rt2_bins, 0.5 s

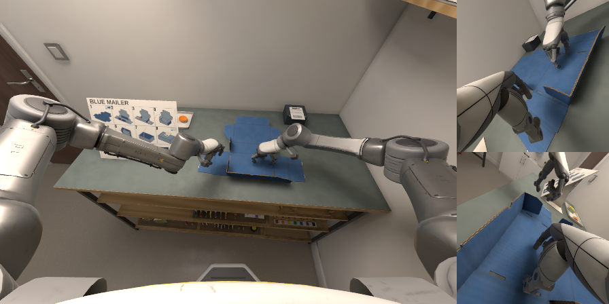R 625 -174 15, 0 0 -100, 20 98 0, 42, tips 12 11 130, 16 91 132, 7 47 80, -11 44 71. L 601 59 74, 6 -7 -100, -77 63 -9, 29, tips 15 -19 122, 16 -81 123, 7 -47 80, -11 -43 71. Base. Head 0 50. Camera 128 0 702, 64 0 -77, 0 -100 0

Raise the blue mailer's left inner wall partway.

0 128 128 128 128 128 128 143 127 127 129 128 128 128 128 128 128 128 128 128 154 160 121 117 112 57 184 128 128 128 128 128 128 128 128 128 128 128 128 128 128 128 128 128
